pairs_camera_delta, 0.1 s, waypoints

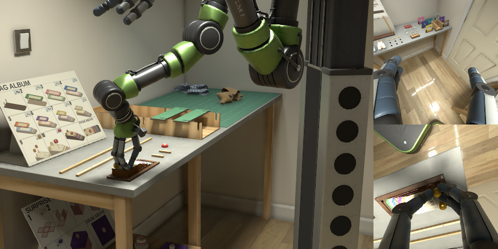R -183 121 1602, -1 97 23, -63 18 -75, 7, tips 0 -12 145, 12 12 147, -12 12 146. L -141 -215 984, -73 64 -23, -47 -22 85, 126, tips 0 75 145, 12 -74 147, -12 -74 147. Base. Camera 547, 0 -97 -24

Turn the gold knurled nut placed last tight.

R: position x=+0 y=+0 z=+0 rotation rx=-0.3 ry=+32.7 rz=+7.4 grip=-7 thumb thumb_x=+0 thumb_y=+5 thumb_z=-2 index index_x=+0 index_y=-3 index_z=-1 middle middle_x=+0 middle_y=-3 middle_z=-1 | L: position x=+0 y=-1 z=+1 rotation rx=+0.4 ry=-0.1 rz=-0.4 | base forward=+0 left=+0 turn_left=+0.0
